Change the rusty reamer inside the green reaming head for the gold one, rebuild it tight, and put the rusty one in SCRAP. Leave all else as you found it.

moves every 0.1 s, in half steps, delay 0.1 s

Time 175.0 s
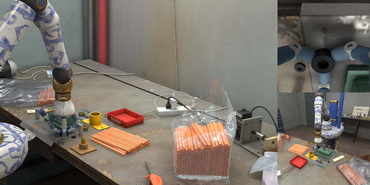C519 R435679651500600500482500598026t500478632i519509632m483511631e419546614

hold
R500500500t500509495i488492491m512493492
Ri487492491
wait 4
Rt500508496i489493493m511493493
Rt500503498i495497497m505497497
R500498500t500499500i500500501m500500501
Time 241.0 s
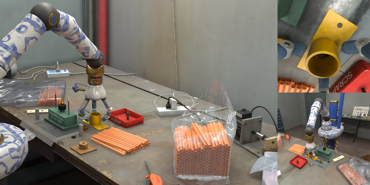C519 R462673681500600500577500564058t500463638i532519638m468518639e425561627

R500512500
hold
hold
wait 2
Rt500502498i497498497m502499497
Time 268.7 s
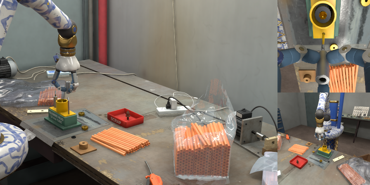C519 R436641672500600500598500518010t500485631i512506632m489506632e403537612

R500510500
R501512498
R498512499
R500510500
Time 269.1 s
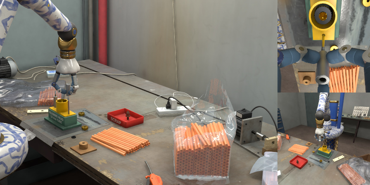C519 R436644672500600500598500518010t500485631i512506632m489506632e403538613

R500510500
R500512500
R500508500
hold
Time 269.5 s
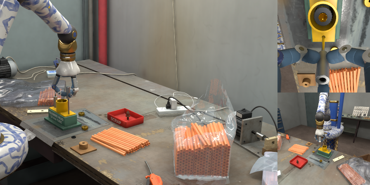C519 R436646672500600500598500518010t500486631i512506632m489506632e404538614

R500500500
hold
hold
R500514500
R500532500
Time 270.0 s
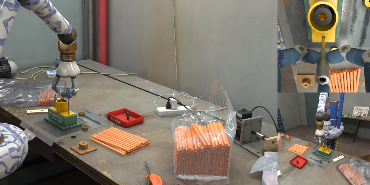C519 R436647672500600500598500518010t500485631i511506632m489506632e404539614

R500544500
R498548499
R498548499
R500546500
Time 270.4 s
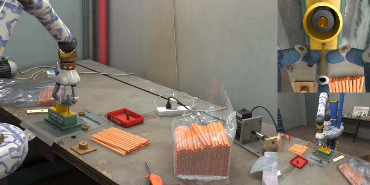C519 R436656672500600500598500518010t500485631i511506631m489506632e406541617

R500536500
R501524498i493496496m507494495
R499512497
hold
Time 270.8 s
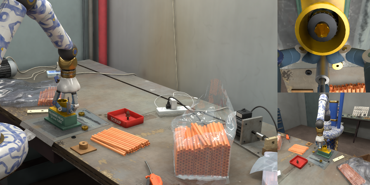C519 R436663672500600500598500518010t500485631i511506632m489505632e408545621

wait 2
Rt500503499i497498498m504497498
Rt500501500i499500500m501500500
R500498500t500499500i501500500m499500500
Rt500498500i501501500m499501500
Rt500497499i502501499m498501499
Rt500497499i502501499m498501499
Rt500492500i508505500m491505500
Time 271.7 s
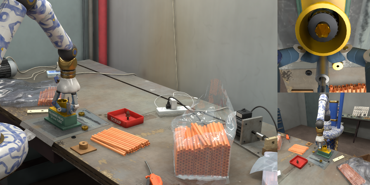C519 R436663672500600500598500518015t500483632i513507632m487507633e408545621

Rt500487502i512508501m487508501
Rt500485505i515509504m485509504
Ri511507504
hold
